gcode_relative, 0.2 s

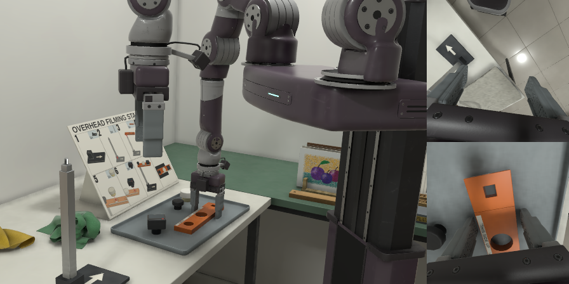R 132 -428 796, 0 0 -100, -76 65 0, 70. L 391 134 1156, 0 0 -100, 0 100 0, 94. Base. Camera 492 868 1333, -27 -94 -23, -96 27 4

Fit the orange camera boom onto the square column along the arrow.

T1 G91 G1 X0.6 Y-0.6 Z0.4 A0.1 B0.1 C0.0 S30.4
